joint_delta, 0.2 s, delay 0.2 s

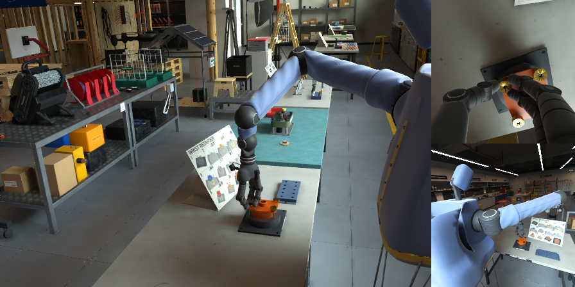R joints 104 45 -120 120 -69 -1 -87, 638 -251 103, 0 0 -100, -36 -93 0, 14, tips 0 -18 176, 15 17 177, -15 19 177. Torso joints 773. Base. Camera 282 1134 871, 31 -89 -33, -95 -31 -5

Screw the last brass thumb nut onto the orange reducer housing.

R482506526494482494937486t500506497i500494498m500493498 B500500500
